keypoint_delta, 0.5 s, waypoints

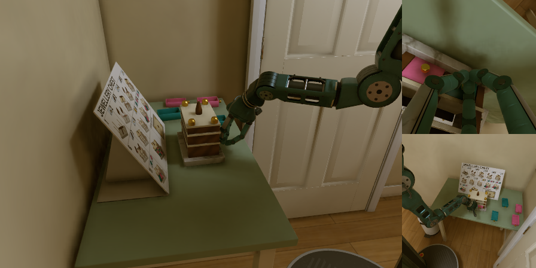R 78 488 823, -43 90 -7, 17 1 -98, 0, tips 0 -8 153, 7 4 153, -6 4 153. Base. Camera 1331, 0 49 87, 100 1 0

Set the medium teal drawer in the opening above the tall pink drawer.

R516438498495500522506500474t500487499i511506500m488507500 B500500500
